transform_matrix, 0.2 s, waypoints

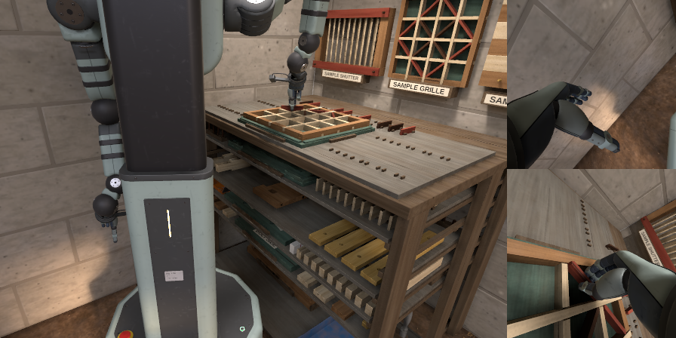R 364 -402 885, 3 -4 -100, 97 -23 4, 2, tips 13 32 104, 20 47 105, 5 46 105, -9 36 47. L 155 258 490, 7 3 -100, -90 -42 -8, 81, tips 13 10 103, 18 -89 104, 3 -89 105, -11 -90 102. Base. Camera -823 -126 1150, 91 -10 -40, -10 -99 3
right matrix: 0.233 0.972 0.029 0.364 0.972 -0.231 -0.042 -0.402 -0.034 0.038 -0.999 0.885; gripper: 0.002; thumb: 0.013 0.032 0.104; index: 0.020 0.047 0.105; middle: 0.005 0.046 0.105; ring: -0.009 0.036 0.047
left matrix: 0.421 -0.905 0.068 0.155 -0.907 -0.420 0.033 0.258 -0.002 -0.075 -0.997 0.490; gripper: 0.081; thumb: 0.013 0.010 0.103; index: 0.018 -0.089 0.104; middle: 0.003 -0.089 0.105; ring: -0.011 -0.090 0.102
base: 0.000 0.000 0.000

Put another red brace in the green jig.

right matrix: 0.233 0.972 0.029 0.363 0.973 -0.232 -0.014 -0.402 -0.007 0.032 -0.999 0.874; gripper: 0.000; thumb: 0.020 0.070 0.080; index: 0.016 0.029 0.096; middle: 0.004 0.027 0.093; ring: -0.009 0.036 0.048
left matrix: 0.421 -0.905 0.067 0.155 -0.907 -0.420 0.034 0.257 -0.003 -0.075 -0.997 0.490
